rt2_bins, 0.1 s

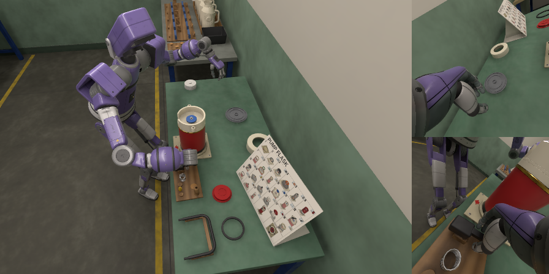R 442 -172 57, 0 -1 -100, -52 85 -1, 34, tips 15 22 125, 24 71 126, 7 71 126, -10 40 66. L 399 430 231, 0 0 -100, -98 18 -1, 25, tips 15 -27 124, 24 -67 126, 6 -66 125, -10 -40 66. Base. Camera 811 -833 1122, -24 62 -75, 93 36 0

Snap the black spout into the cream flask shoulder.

0 128 128 128 128 128 128 191 128 131 128 128 125 128 128 126 128 128 128 128 128 128 128 128 128 128 190 128 128 128 128 128 128 128 128 128 128 128 128 128 128 128
